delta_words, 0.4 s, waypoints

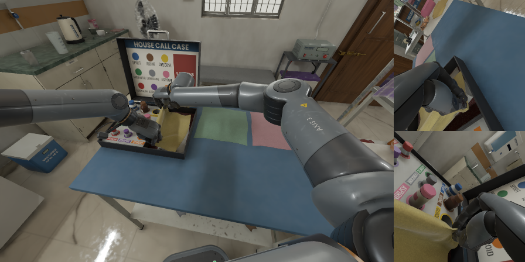R -172 439 602, -11 95 29, -89 -22 40, 0, tips 17 40 122, 24 55 125, 6 52 123, -14 43 56. L -180 461 384, -4 97 23, -99 -7 13, 0, tips 16 -40 124, 24 -48 124, 6 -50 126, -14 -43 56. Base. Head -11 46. Camera 519, 0 72 70, 100 0 0

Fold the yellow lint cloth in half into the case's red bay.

R right 28 down 8 near 5 tipright 1t501511496i499492497m500495497r500499501 L left 9 down 4 away 1 tipaway 1 tipleft 8t503481493i499509496m500510494r500500500 B500500500
